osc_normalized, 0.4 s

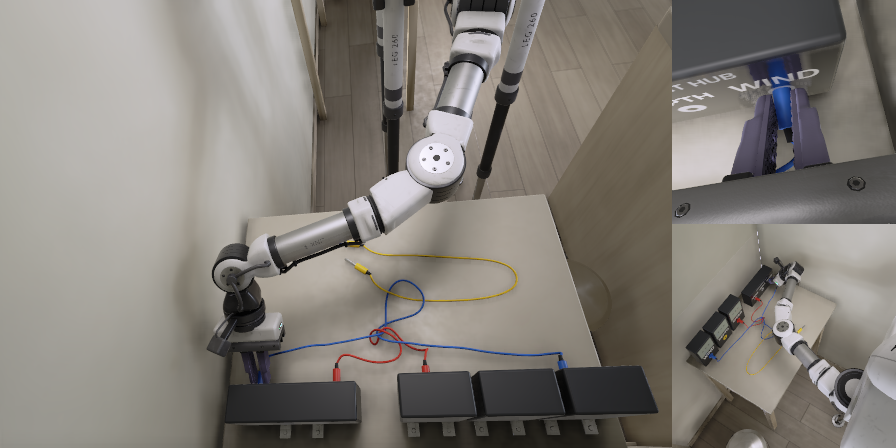R 838 -482 51, 65 -2 -76, -3 -100 0, 12. Base. Camera 949 -243 782, -49 -10 -87, 4 99 -14

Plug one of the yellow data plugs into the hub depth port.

[-0.233, 0.202, 0.242, 0.003, 0.000, -0.240, 0.45, -0.001, 0.000, -0.001]
